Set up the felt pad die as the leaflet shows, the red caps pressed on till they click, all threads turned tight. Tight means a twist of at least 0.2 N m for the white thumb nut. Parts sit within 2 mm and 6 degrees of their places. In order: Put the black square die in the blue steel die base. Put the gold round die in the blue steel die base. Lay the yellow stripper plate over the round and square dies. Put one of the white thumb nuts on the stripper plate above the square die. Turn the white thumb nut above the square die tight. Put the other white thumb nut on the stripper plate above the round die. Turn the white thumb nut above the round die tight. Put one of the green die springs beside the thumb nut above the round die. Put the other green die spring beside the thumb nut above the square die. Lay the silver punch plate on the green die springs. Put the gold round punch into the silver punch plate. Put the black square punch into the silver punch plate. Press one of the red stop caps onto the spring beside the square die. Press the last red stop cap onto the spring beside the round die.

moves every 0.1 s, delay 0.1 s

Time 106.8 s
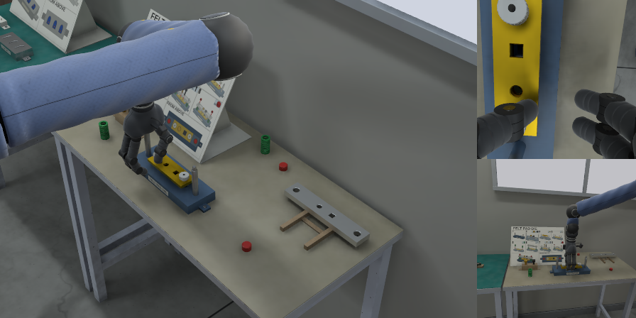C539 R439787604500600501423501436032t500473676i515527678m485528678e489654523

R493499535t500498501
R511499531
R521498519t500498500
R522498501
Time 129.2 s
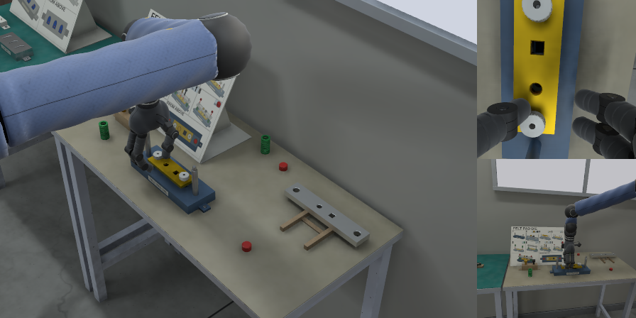C539 R444787605501600501424501436040t500465678i515527678m485528678e491654520

R466498504t500511497
R477499523t500502500
R493499535t500498501
R511498532
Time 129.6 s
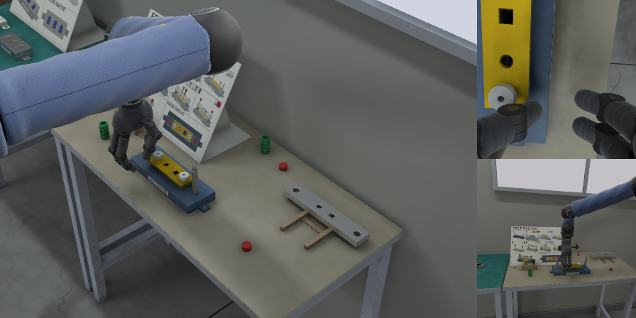C539 R436787612501600500424501435031t500473676i515527678m485528678e485655528

R522499520t500498500e497499507
R522498502t500498500
R516497486
R510498477
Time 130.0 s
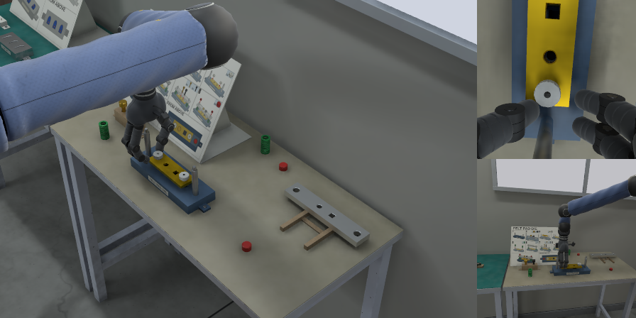C539 R444787615501600500424501435036t500469677i515527678m485528678e486654527

R506498474
R496500471t500506499
R484500473t500510499
R471499486t500513498
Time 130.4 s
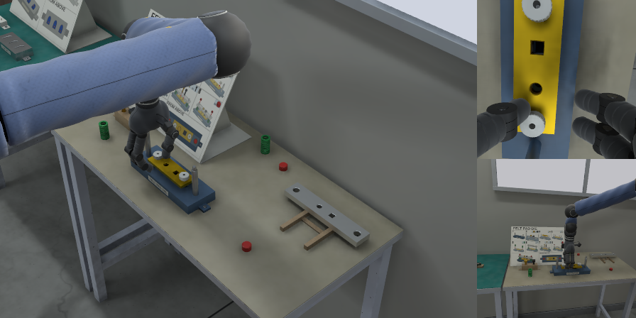C539 R444787605501600501424501435039t500465678i515527678m485528678e491654520

R466498504t500511498
R477499523t500502499e483503527
R493500535t500497500
R512499532
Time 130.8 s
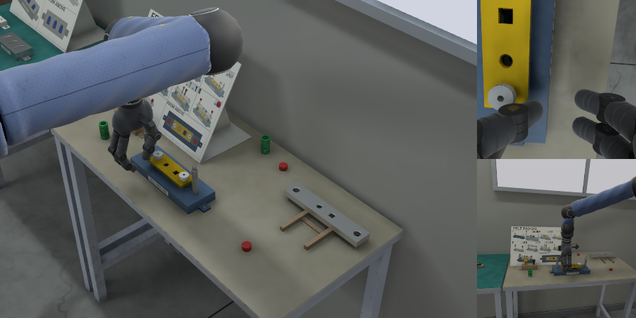C539 R436787612501600500424501435031t500474676i515527678m485528678e485655529

R522497520
R522497501
R516498488501499500500e510499488
R514499492501492500500e507497492
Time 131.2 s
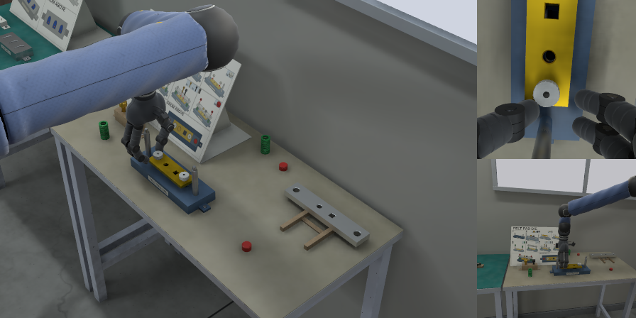C539 R444787615500600500424501435035t500470677i515527678m485528678e486654527

R513500501500485500500e500496500
R507500504500482500500t500501500
R502499502500481500500
R499498500500480500500
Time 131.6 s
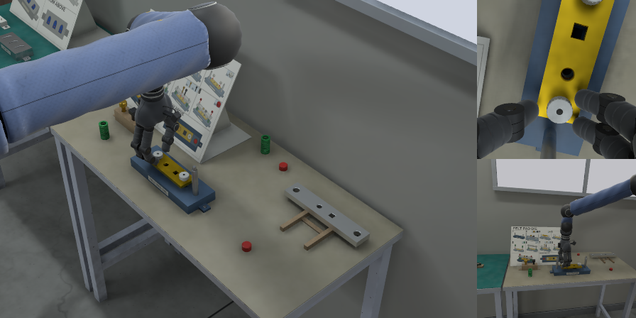C539 R448787616500600501442500419034t500471676i515527678m485528678e486652527

R499498499500480499500
R498498499500481499500
R498498499500482500500
R498499499500489500500
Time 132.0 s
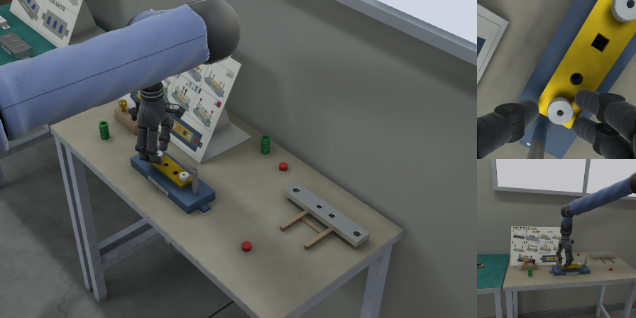C539 R448787616500600501467501406034t500471677i515527678m485528678e485649528

R499499500500496500500
hold
hold
R499498500500506500500
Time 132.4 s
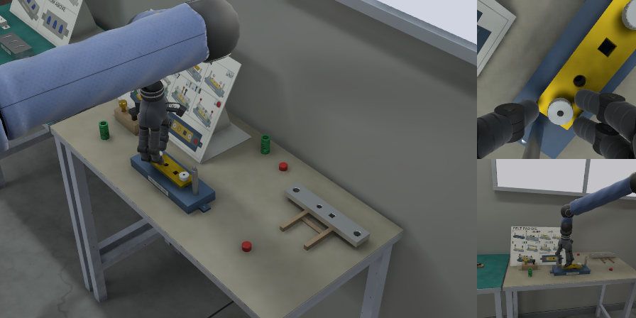C539 R448787616500600500470501404034t500471677i515527678m485528678e485649528

R499498500500513500500
R499498499500516500500
R499499499500516500500e500505500
R499498500500516500500
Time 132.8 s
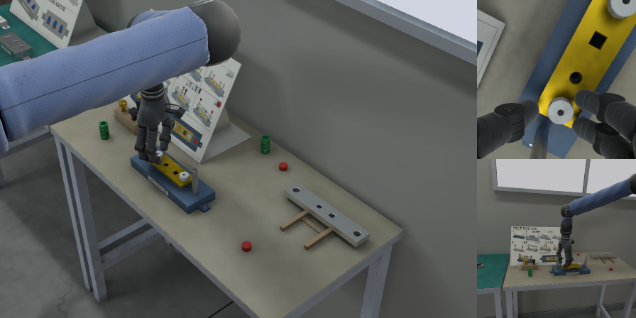C539 R448787616500600500452500412034t500471677i515527678m485528678e486651527

R499498500500516500500
R499498499500515500500
R499499499500515500500
R499499499500516499500
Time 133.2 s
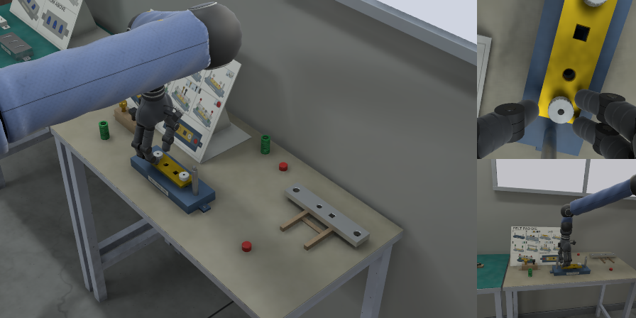C539 R448787616500600500433500426034t500471677i515527678m485528678e486653526

R498499498500515499500
R493498495500509500500
R488497491
R492497485
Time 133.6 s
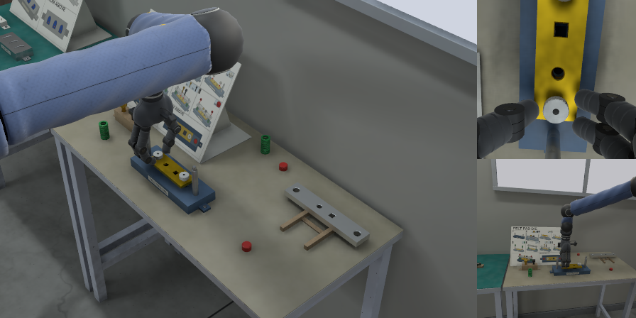C539 R446787614500600500423500436035t500470677i515527678m485528678e487654525

R499498479e509498488
R495499472
R485499473t500509498
R472499485t500513498
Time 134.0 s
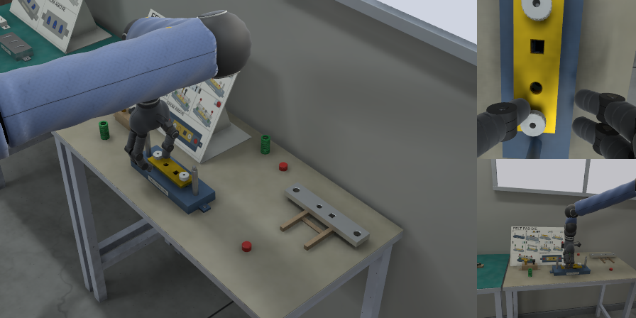C539 R444787605500600501423501436041t500464678i515527678m485528678e491653519

R466499504t500512498
R477499524t500503499
R494499535t500498500e482503527
R512499532500500500500e488501517
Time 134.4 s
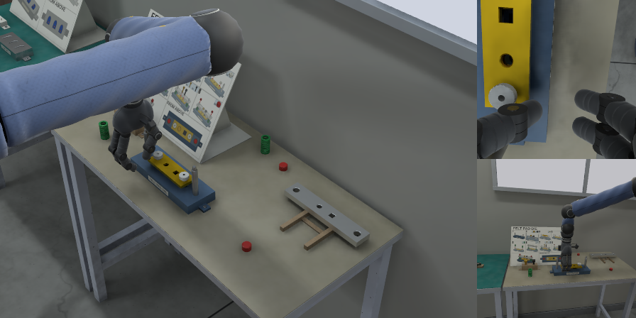C539 R436787612500600500424500436031t500473676i515527678m485528678e485655528

R522499519e496499506
R522498501t500498501
R516497487
R510498478
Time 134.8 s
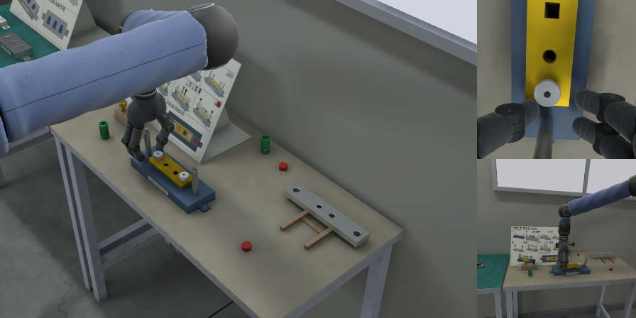C539 R444787615500600500423500436035t500469677i515527678m485528678e486654527

R506498474
R496499471t500505499
R484500472t500509498
R471500486t500512497
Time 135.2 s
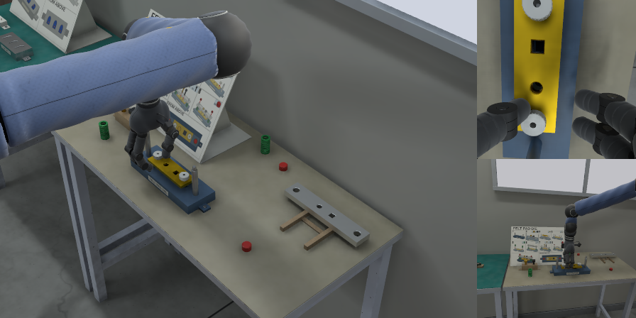C539 R444787605500600501423501436042t500463678i515527678m485528678e491654519

R466499504t500513497
R476499524t500506498e482503528
R493499534t500499500e482501527
R512499531t500496501
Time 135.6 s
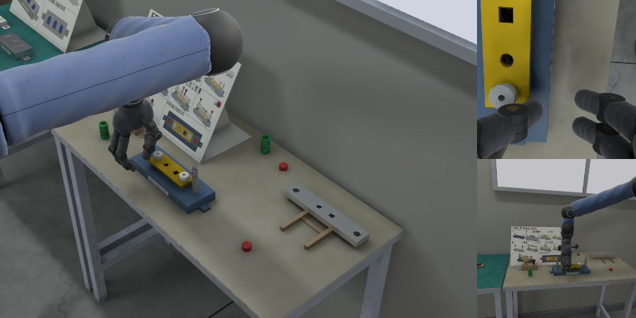C539 R436787612500600500423500436030t500475675i515527678m485528678e485654528

R522498519
R522497502t500497501
R516498486
R510498478
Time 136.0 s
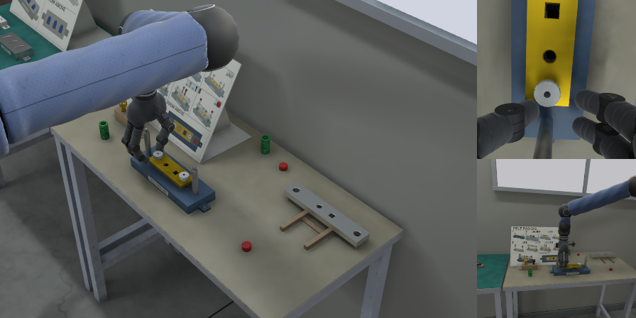C539 R444787615500600500423500436036t500469677i515527678m485528678e486654526

R505498475
R495499472t500505499e510499486
R484500472t500509498
R471500485t500513498
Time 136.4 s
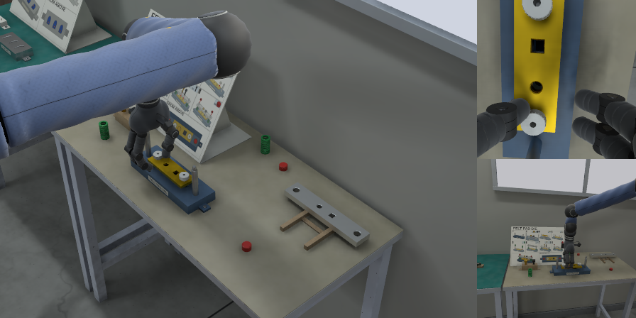C539 R445787605501600501423501436043t500462678i515527678m485528678e491653520

R465500502t500515497
R476499524t500508498
R493499535t500499500
R511499532t500496501e488501518
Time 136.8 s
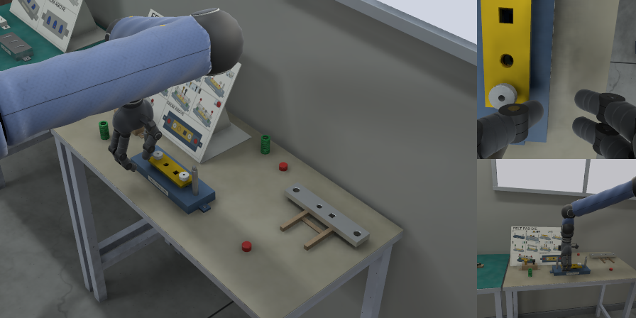C539 R436787612500600500423500436029t500475675i515527678m485528678e485655528

R522499519e496499508
R521497502t500496501
R516497486t500498500
R510499477t500499500
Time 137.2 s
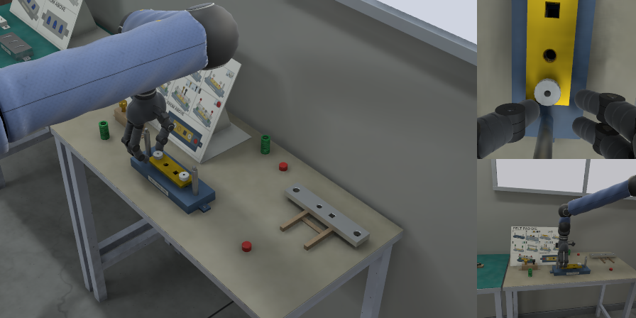C539 R444787615500600500423500436036t500469677i515527678m485528678e486654527

R506499474
R496500472t500506499
R484500472t500510498
R471499485t500513498
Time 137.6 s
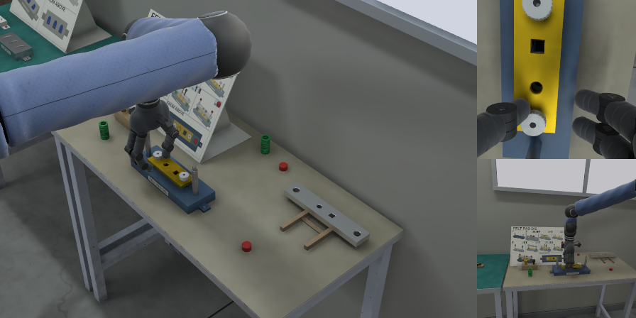C539 R444787605500600501423501436042t500463678i515527678m485528678e491654519

R465498503t500513498e488501520
R476499524t500503499e482502529
R493499535t500498500e482503527
R512500531
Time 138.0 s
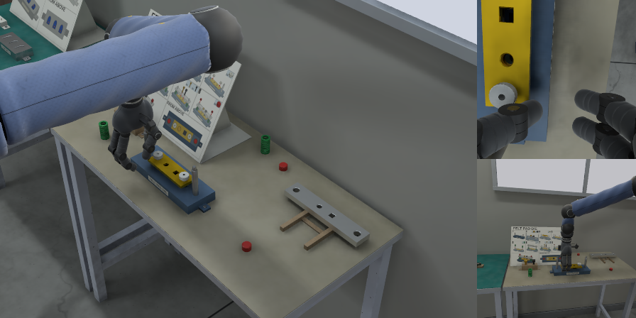C539 R435787612500600500423500436031t500473676i515527678m485528678e485654529

R522497520
R522498502t500498501
R517498489501499500500
R514499491501492499500
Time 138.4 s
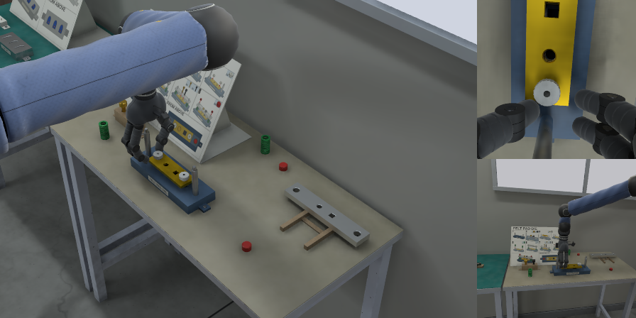C539 R444787615500600500424500435035t500470677i515527678m485528678e486654527

R513499500500485499500
R507499504499481500500t500501499
R502499502500481500500
R499499500500481500500e498493504
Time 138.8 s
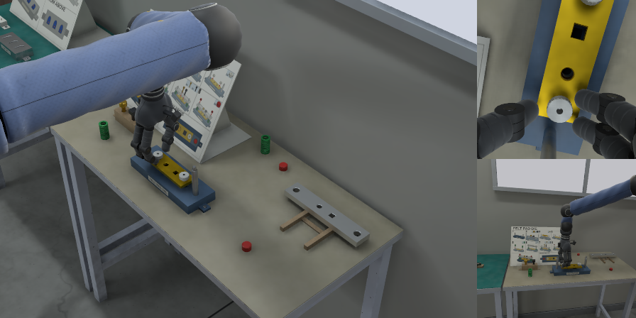C539 R448787616500600500442500419034t500471676i515527678m485528678e486652527

R499498499500480500500
R498498499500480500500
R498498500500482500500
R498499500500489500500
